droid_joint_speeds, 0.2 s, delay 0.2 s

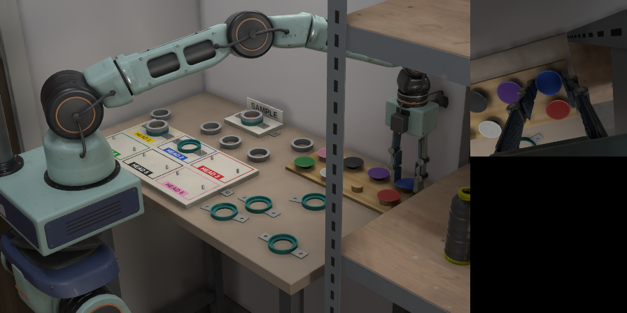R joints 20 71 -19 40 19 72 -35, 647 -311 41, 0 0 -100, 4 -100 0, 48. Torso joints 399. Base. Camera -537 -1224 876, 54 70 -47, 77 -63 -5

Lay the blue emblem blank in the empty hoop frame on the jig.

[-0.34, -0.53, -0.19, 0.91, 0.13, -0.30, -0.07, 0.65, -0.002, 0.000, 0.000, 0.00]
